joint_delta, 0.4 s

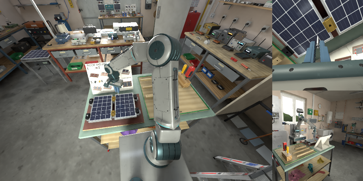R joints 9 33 46 106 -29 54 -100, 495 207 179, -1 -1 -100, 50 86 -1, 9. Torso joints 609. Base. Camera 0 137 737, 64 -11 -76, -17 -99 0

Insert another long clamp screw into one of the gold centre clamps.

R432542494461474507562491 B500500500
